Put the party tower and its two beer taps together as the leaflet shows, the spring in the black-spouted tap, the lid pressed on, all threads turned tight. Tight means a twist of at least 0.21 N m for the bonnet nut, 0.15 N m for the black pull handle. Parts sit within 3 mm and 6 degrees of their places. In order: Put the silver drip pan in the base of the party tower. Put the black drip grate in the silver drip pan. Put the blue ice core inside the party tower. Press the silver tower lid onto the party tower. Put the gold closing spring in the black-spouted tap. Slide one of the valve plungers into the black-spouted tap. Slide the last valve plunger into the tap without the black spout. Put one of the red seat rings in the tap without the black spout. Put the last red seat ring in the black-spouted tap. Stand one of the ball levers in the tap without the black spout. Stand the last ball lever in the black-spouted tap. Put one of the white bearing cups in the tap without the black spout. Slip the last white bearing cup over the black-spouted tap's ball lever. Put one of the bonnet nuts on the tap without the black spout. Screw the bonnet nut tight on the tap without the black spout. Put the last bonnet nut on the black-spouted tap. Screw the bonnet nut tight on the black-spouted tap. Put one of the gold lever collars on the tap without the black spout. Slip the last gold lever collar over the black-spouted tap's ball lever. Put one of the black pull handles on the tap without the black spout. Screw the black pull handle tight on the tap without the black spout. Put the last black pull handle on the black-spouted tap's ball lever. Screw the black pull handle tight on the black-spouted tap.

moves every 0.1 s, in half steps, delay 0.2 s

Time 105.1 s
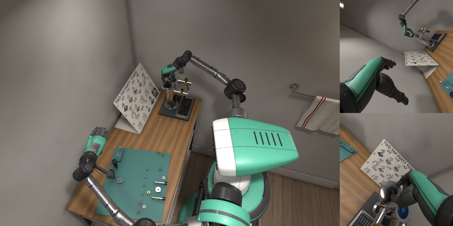C550 R502749524500600500401500513007t515531624i515561625m507545562r490543556l478542551e596728485 L423734398476576560462549422096t515512623i521394624m504394625r487393622l472396602e480743302

R525514574
R514524544
R505528517
R501520502
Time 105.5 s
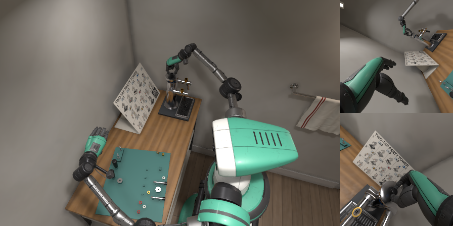C550 R508749542500600500401500513007t515531624i515561625m507545562r490543556l478542551e589727486 L423734398476576560462549422096t515512623i521394624m504394625r487393622l472396602e480744302

R502510499
hold
hold
hold
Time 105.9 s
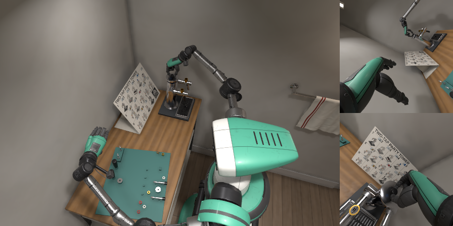C550 R509753543500600500401500513007t515531624i515561625m507545562r490543556l478542551e589728486 L423734398476576560462549422096t515512623i521394624m504394625r487393622l472396602e480744303

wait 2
R499504498
R499510498
R500514500
R502512499
R502512499
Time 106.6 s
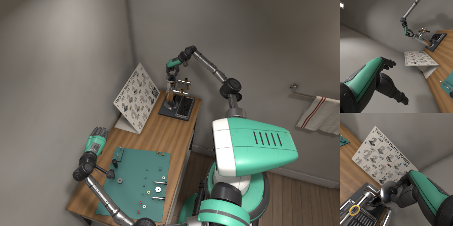C550 R508754543500600500401500514007t515531624i515561625m507545562r490543556l478542551e590728486 L423734398476576560462549422096t515512623i521394624m504394625r487393622l472396602e480744303

R500510500
R500506500
hold
hold
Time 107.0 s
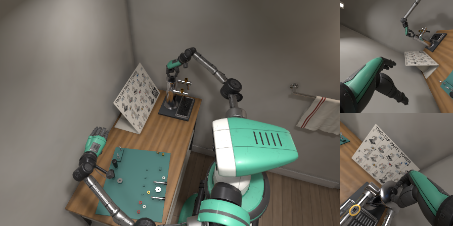C550 R509757543500600500401500514007t515531624i515561625m507545562r490543556l478542551e591728485 L423734398476576560462549422096t515512623i521394624m504394625r487393622l472396602e480744303

Rt503519494
R500500500
R500504500
R500510500
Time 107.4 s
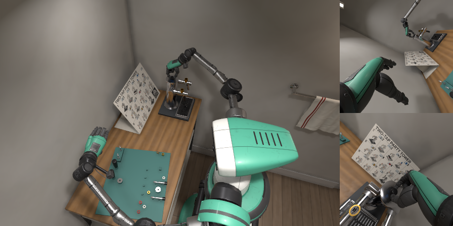C550 R509757543500600500401500514007t515531624i515561625m507545562r490543556l478542551e591729485 L423734398476576560462549422096t515512623i521394624m504394625r487393622l472396602e480744303

R499514498
R499514498
R500520500
R500526500
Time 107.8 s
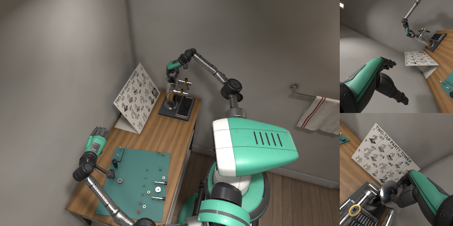C550 R509758543500600500401499514007t516531624i515561625m507545562r490543556l478542551e591729485 L423734398476576560462549422096t515512623i521394624m504394625r487393622l472396602e480744303

R498530501
R498534501t501518494
R498536501
R498538501
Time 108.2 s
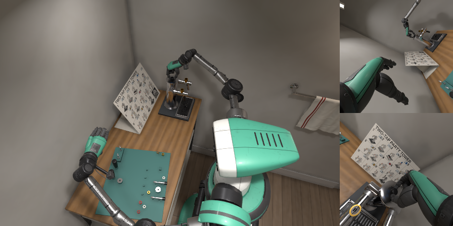C550 R509759543499600501401499514007t515531624i515561625m507545562r490543556l478542551e592729485 L424734397476576560462549422096t515512623i521394624m504394625r487393622l472396602e480744303

R496540501
R496542501
hold
hold
R496506508500500500500
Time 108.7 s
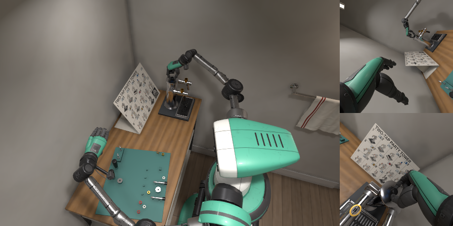C550 R509759543498600501401498514007t515531623i515562625m507545562r490543556l478542551e592729485 L424734397476576560461549422096t515512623i521394624m504394625r487393622l472396602e480744303

hold
R495506506
R498506501500500500500
hold
hold
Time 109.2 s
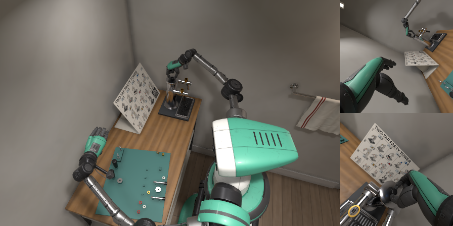C550 R509759543498600501401498515008t516530624i516560625m507545562r490543556l478542551e592729485 L423734398476576560462549422096t515512623i521394624m504394625r487393622l472396602e479744303

hold
R499500503
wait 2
Ri503484494
R500500500
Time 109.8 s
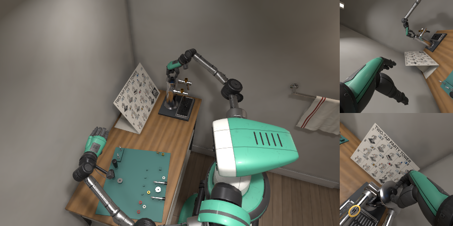C550 R509759543499600501401499515008t516530624i516560625m507545562r490543556l478542551e592729485 L423734398476576560462549422096t515512623i521394624m504394625r487393622l472396602e480744303

hold
Rt500520493
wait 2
Rt500511497i501491497
Rt500501500i500499500
Rt500499500i500501500
Rt500498500i500501500
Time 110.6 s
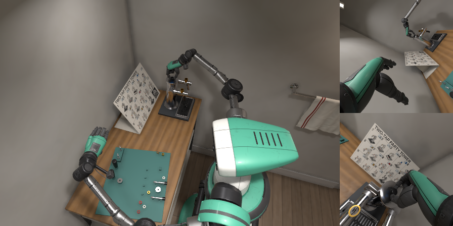C550 R509759543498600501401498515009t516529624i516561625m507545562r490543556l478542551e592729485 L423734398476576560462549422096t515512623i521394624m504394625r487393622l472396602e480744303

Rt500498500i500502500
hold
R500500500499498498500
R499498498499498496500
R499490498
R501472497i500501500m500499503r500499502l500499501
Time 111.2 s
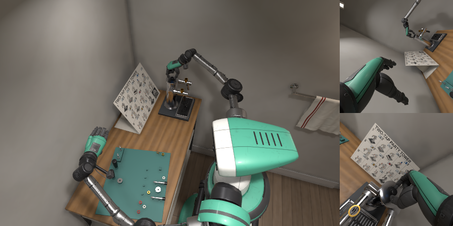C550 R509759543499600501401499514012t516527624i516564625m507545562r490543556l478542551e592729485 L423734398476576560462549422096t515512623i521394624m504394625r487393622l472396602e480744303

R501468497t500501500
R502480499t499500500i499502500m500499506r500500503l500499501
R500494500m500500502r500499504l501499505
Rm500499506r500499503l501500504
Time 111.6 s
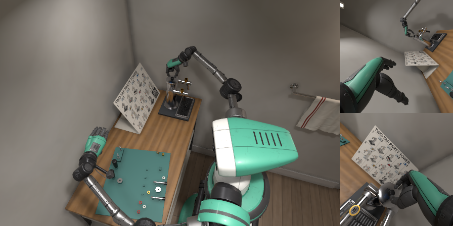C550 R509754543500600500401500514012t516527624i516565625m507544565r490542557l478541552e590728486 L423734398476576560462549422096t515512623i521394624m504394625r487393622l472396602e480744303

Ri500501500m500500505r500497504l501499503
Rm500500505r500498504l500500502
hold
Rt500497501i500505501m500500502
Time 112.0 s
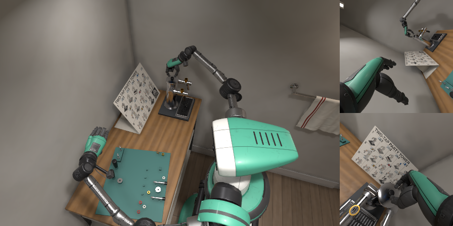C550 R509754543500600500401500514013t515527624i515567625m507543571r490540562l479540556e590728486 L423734398476576560462549422096t515512623i521394624m504394625r487393622l472396602e480744303

Rt500486502i499517502
Rt499472502i499529501m499500502r500500501l500500501
Rt500466499i500530498
Rt500474496i501522496m500500501r500501502l500500501
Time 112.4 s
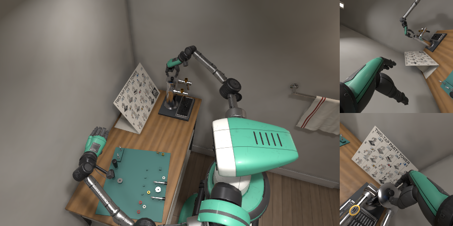C550 R509754543500600500401500514026t515519626i515578627m507543573r490540564l478540557e590728486 L423734398476576560462549422096t515512623i521394624m504394625r487393622l472396602e480744303

Rl501500501
hold
Rt500498500
Rl500499501
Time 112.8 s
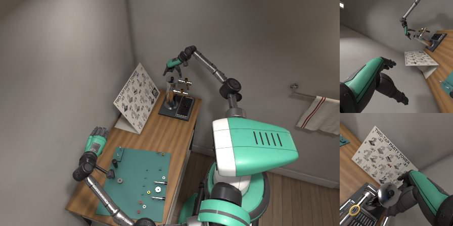C550 R509754543500600500401500514069t515489623i515602625m506543574r490540566l478540559e590728486 L423734398476576560462549422096t515512623i521394624m504394625r487393622l472396602e480744303

Rt500506502i499498501
R499506484500494500500t500514502i499493501
R495518462500486500500t500516500i500488500
R491532436500476500500t500512498i500489497
R487542416501468502500t500508493i500490492
